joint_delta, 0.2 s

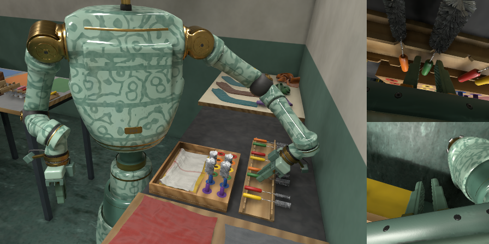R joints -19 20 -13 134 147 122 75, 247 -237 46, 13 -1 -99, -99 9 -13, 15. L joints 4 61 -19 74 128 -110 81, 259 459 30, -33 -49 -81, 83 -55 0, 26. Torso joints 406. Base. Camera 987 -77 646, -86 26 -43, 27 96 5

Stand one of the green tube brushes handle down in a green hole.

L498498500501496503499500 B500500500
